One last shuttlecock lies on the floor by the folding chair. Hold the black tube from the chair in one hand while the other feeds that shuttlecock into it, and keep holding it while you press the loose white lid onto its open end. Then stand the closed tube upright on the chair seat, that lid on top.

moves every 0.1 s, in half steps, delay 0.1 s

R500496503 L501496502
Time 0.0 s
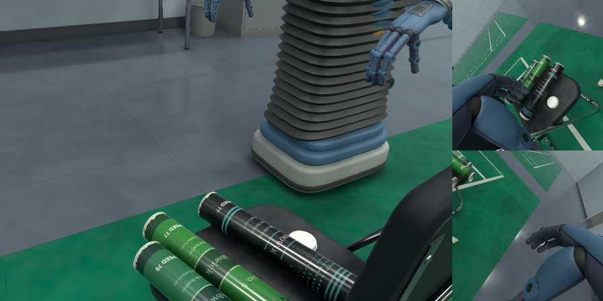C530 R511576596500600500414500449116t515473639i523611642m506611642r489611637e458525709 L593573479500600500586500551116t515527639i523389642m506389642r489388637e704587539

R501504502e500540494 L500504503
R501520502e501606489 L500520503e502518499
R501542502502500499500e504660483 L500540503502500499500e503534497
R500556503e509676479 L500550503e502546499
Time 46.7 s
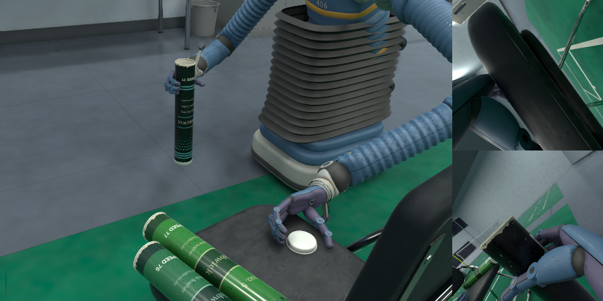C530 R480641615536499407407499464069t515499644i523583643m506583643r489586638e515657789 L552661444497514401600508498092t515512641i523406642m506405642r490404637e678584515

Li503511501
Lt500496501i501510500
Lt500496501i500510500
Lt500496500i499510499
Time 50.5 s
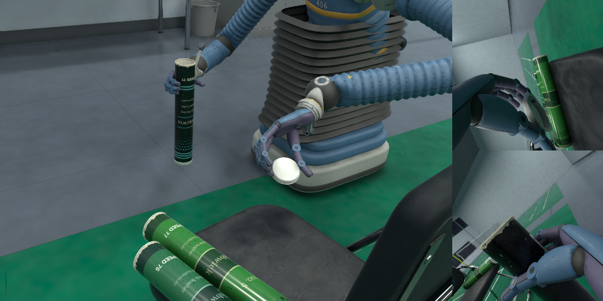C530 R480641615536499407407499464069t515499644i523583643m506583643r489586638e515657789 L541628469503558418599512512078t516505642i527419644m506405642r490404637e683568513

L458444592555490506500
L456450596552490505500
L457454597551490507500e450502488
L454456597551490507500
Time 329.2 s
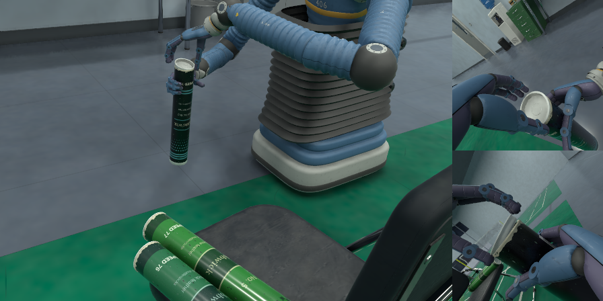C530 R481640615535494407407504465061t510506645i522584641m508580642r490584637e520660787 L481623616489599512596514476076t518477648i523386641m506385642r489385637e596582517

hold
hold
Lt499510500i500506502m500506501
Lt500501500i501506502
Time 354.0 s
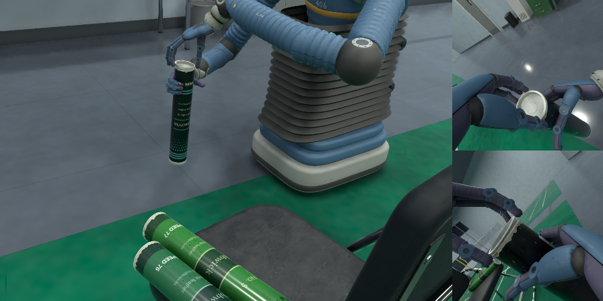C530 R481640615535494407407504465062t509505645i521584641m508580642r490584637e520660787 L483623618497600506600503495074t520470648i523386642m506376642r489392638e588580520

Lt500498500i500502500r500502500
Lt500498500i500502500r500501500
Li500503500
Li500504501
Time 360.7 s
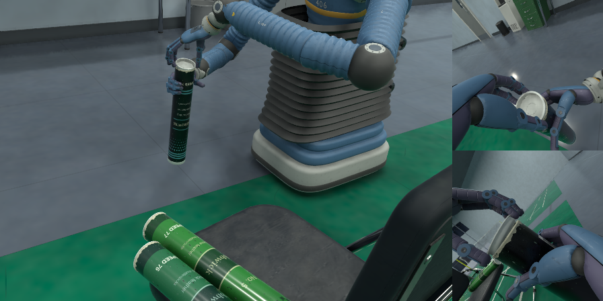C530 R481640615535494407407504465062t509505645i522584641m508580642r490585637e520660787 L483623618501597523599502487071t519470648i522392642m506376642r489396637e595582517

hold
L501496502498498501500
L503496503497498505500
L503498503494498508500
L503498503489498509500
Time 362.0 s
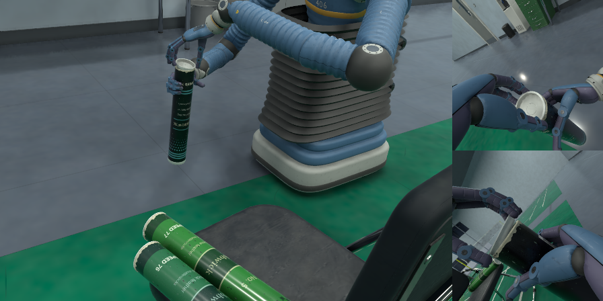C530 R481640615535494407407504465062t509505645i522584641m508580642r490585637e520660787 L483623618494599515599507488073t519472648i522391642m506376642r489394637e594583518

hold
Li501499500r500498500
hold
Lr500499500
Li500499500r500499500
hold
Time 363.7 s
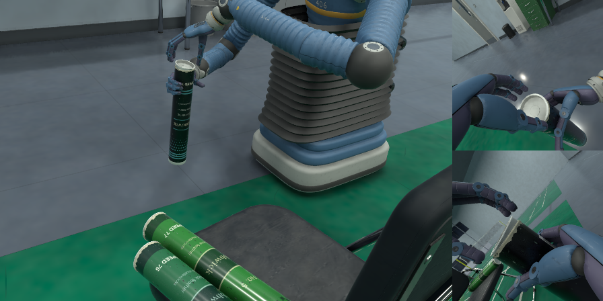C530 R481640615535494407407504465062t509505645i521584641m508580642r489585637e520660787 L484620618495599515599507488076t519471648i523384640m506376642r489385637e594582517

hold
hold
Lt498517500i500514503m500516503r500511501
Lt498517499m500519503
Li500512502m500516502r500510501
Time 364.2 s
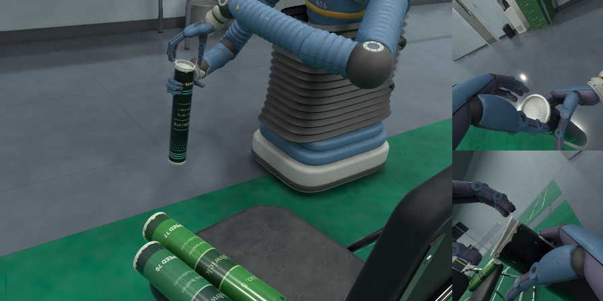C530 R481640615535494407407504465062t509505645i521584641m508580642r489585637e520660787 L483619618495599515599507488076t518480648i523392642m506386644r489391637e594581517

Lt500502499i500507499m500510499r500504500
Lt501495501i500505499m500507498
Lm500507498
Rt503511502r501499500 Lm500509498
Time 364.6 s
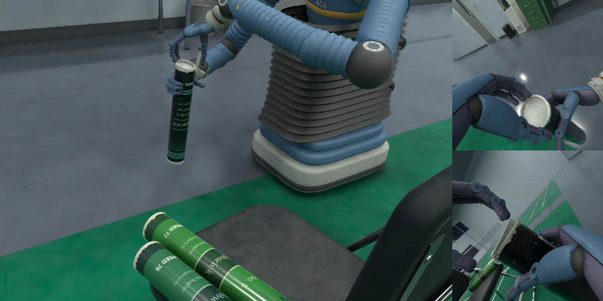C530 R481640615535494407407504465062t508505645i522584641m508580642r489585637e520660787 L483619618494599515599507488069t518484648i523402642m506398643r489398638e594581517

Lt499505499m500511498
Lt499508498m500513498
Lt499510497m500514499
Lt499508497m501513500
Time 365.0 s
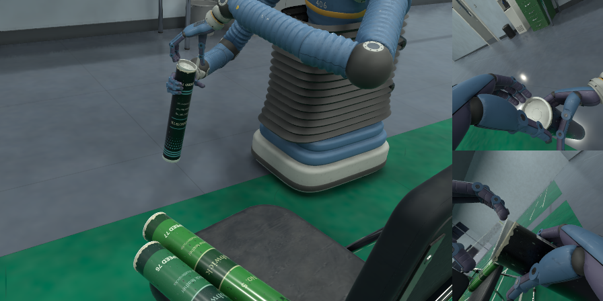C530 R481640615535494407407503465061t508505645i522583641m508580641r490585637e520660787 L483619618494599515599508488071t517489647i523403642m506404641r489398637e594581517

Rt505511501m499499500 Lt499507497m501511501
L504498502m501507502
L503498503499496498500m501503502
L500500503499492498500m501500501
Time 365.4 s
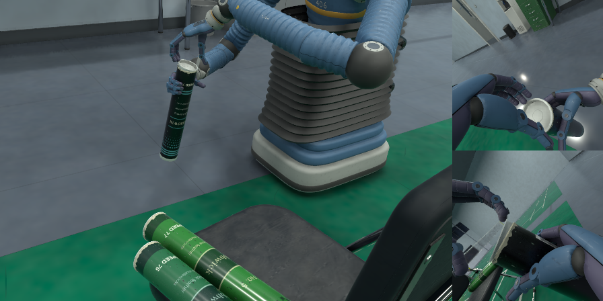C530 R481641615535494407406503465063t508503644i522582641m507579641r490585637e521661787 L483619618494599515599508489078t516497643i523403642m506406643r489398637e594581517

L497500503499490498500m501499500
L496500501496486498500m500498498
L494500502496488498500m499499497
L497498503499492498500m497499497e487498506
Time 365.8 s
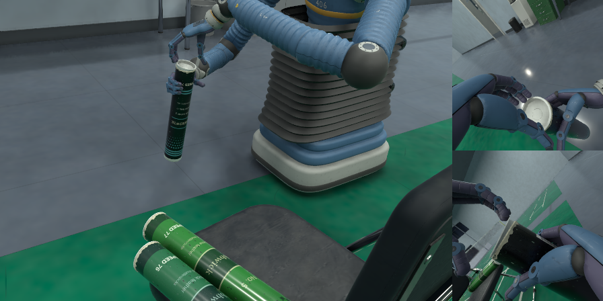C530 R481640615535494407407504465062t511504645i521584641m507579642r490585637e520660787 L482620618494599513600507497080t516498643i523403642m507403642r489398637e591582518

Lm499500500
L500496500498498501500
Rt501512502m501499500r499499500
hold
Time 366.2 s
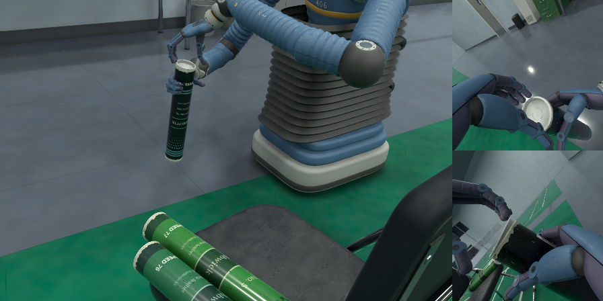C530 R481640615535494407407504465062t511505645i521584641m507579642r490585637e520660787 L481620618493599512600507500080t516498643i523403642m506402641r489398637e590581519

Rt500517501i499486498m500498499r499498500
Rt500526501i499480497m500495499r500497500
Rt501527501r500496500
Ri499479497m500495499
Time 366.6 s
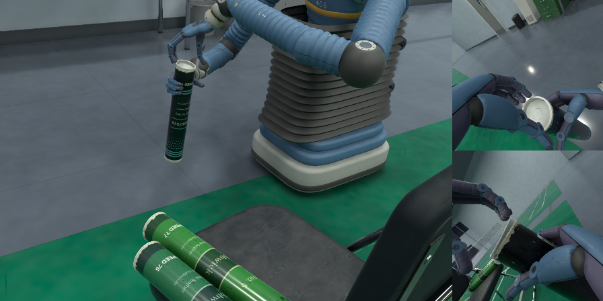C530 R481640615535494407407504465058t509508645i521584641m507579641r489585637e520660787 L481620618493599512600507500080t516498643i523403642m506403642r489398637e590582519

Rm500495499
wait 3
L503496500502498499500
L503496500503494500500
L504498499504490502500
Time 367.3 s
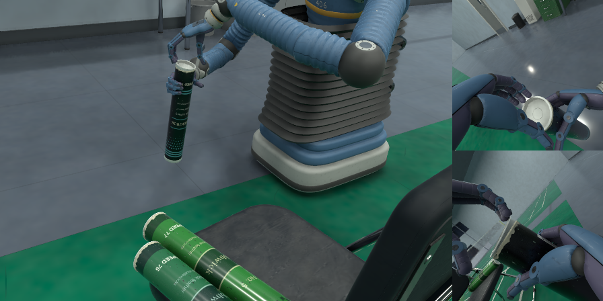C530 R481640615535494407407504465057t509509646i521584641m507579642r489585637e520660787 L482620618494599512600506501080t516498643i523403642m506403642r489398637e590582519

L507498499505488503500
L507498499505486503500
L507498499507486502500
L504496499506490500500m500501501
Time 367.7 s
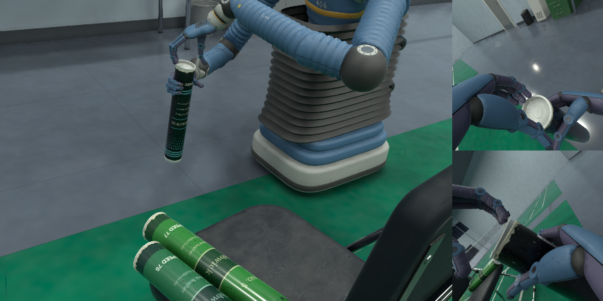C530 R481640615535494407407504465057t509509646i521584641m507579642r489585637e520660787 L482620618490598516599508511080t516498643i523403642m506403642r489398637e591584519

L503496500504492502500
L503498503501496502500
hold
hold
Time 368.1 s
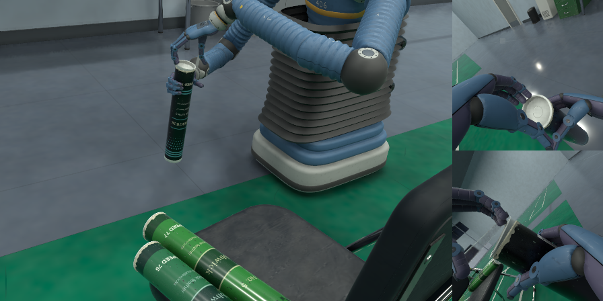C530 R481640615535494407407504465057t509509646i521584641m507579642r489585637e520660787 L483620618489598518598508516080t516498643i523403642m506403642r489398637e592586519

Lm501499499
hold
Rt501523501
L502500499
L500502500m499501501
L501504502
Rt502520500i499478497m500495499r501495500 L501504502m498501502
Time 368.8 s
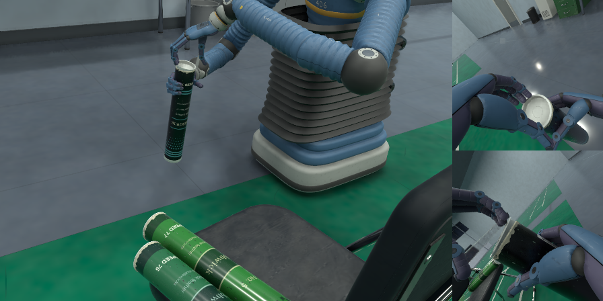C530 R481641615535494407407504465054t509512647i521583641m507578642r489584637e520660787 L483620618489598518598508516080t516498643i523403642m507403641r489398637e592586519

L503504500
hold
hold
hold
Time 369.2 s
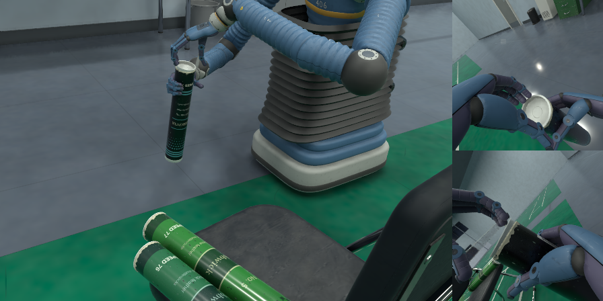C530 R481641615535494407407505465056t508510646i520583641m507578642r489583637e520660787 L483621618488598517598509516080t516498643i523403642m506403642r489398637e593587519

L501502502m500502500
L501504502
L501506502m501502500
L501508502
L501508502m500503501
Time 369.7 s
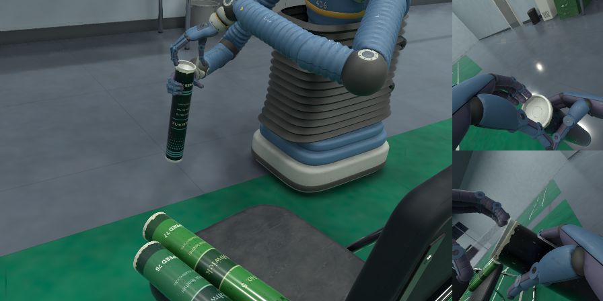C530 R481641615535493407407505465056t508509646i520583641m507578642r489583637e520660787 L483621618488598517598510516080t516498643i523403642m506403642r489398637e593587519

L503508503
Ri500480497m500496499r500496500 L503508503m499504502
L503508503m498504503
Lm497504504
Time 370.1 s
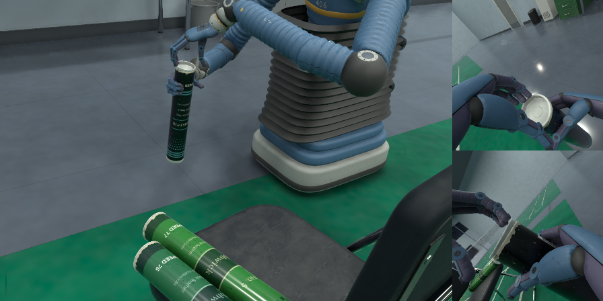C530 R481641615535493407407505465056t508509646i520583641m507578642r489583637e520660787 L482622618487598517598510516080t516498643i523403642m507402641r489398637e593588519

Lm497505503
Lm498506502
Lm500506501
Lm501506500
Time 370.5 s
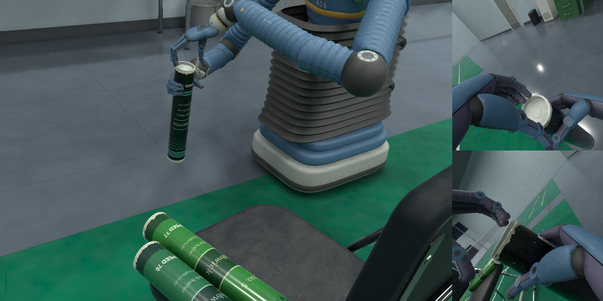C530 R481641615535493407407506465056t508510646i519583641m507578642r489583638e520660787 L482622618487598517598511516080t516498643i523403642m505402643r489398637e593588520

L501510502m502506499
L503512503m502506498
L503514503
L503514503m500505501e497502503
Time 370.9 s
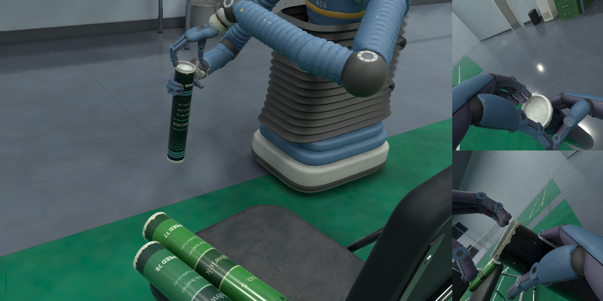C530 R481641615535493407407505465056t507509646i520583641m507578642r489583638e521660787 L482622618487598517598511516079t516498643i523403642m507403641r489398637e593588520

L504514505m499505503
L504514505m497507505
Lm496508505
Lm495508505
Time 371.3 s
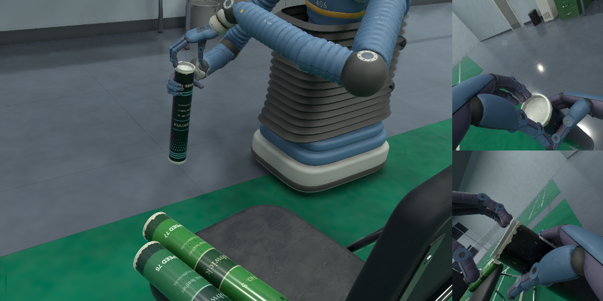C530 R481641615535493407407505465056t507510646i519583641m507577642r489582638e521661787 L482623618486598517598511516080t516498643i523403642m507402641r489398637e593588520

Ri501479497r500497500 Li499503501m497499503
L502504499i498506501m500491499
Li497509502m503491496
L502500499i496512502m506493496
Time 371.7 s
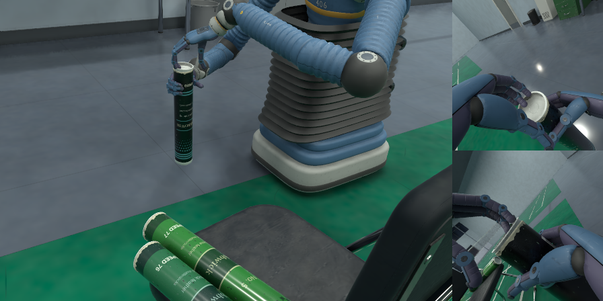C530 R481641615535493407407505464056t508510646i519583641m507577642r489581638e520660787 L482624619487598517598510515078t516498643i524400642m503410645r489398637e593588520

L502494499i499505501m507493495
L500486500i501497499m505490496
L501480502i502494499m501487498r501502501
L500480500i501494499m496488501r501503501
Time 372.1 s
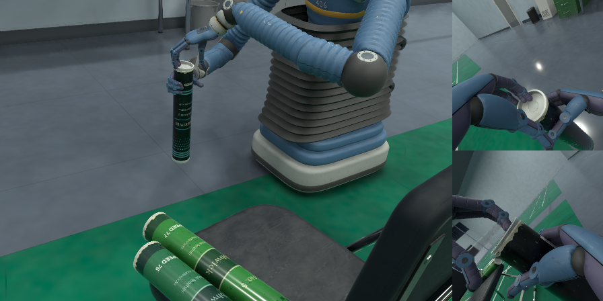C530 R481640615535493407407504464055t509510646i521583641m507577642r489581638e520660787 L483624619489598518598509516076t516498643i522409643m510405639r489397637e593588520

L502486499m495500504r500501500
L503492500m496507503r500499500
L503494500m499508502
Lt500500498r500499500
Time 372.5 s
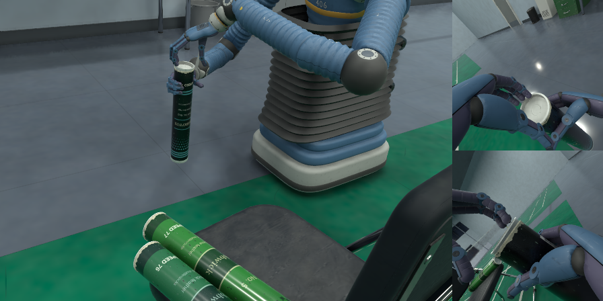C530 R481640615535494407407504465055t508510646i521583641m507577642r489581638e520660787 L483621618489598518598508516081t516497646i523403642m506398642r490399638e592587519

Lt500495502
Lt500495503i500491500m500490500r500495499
hold
Lt500501500
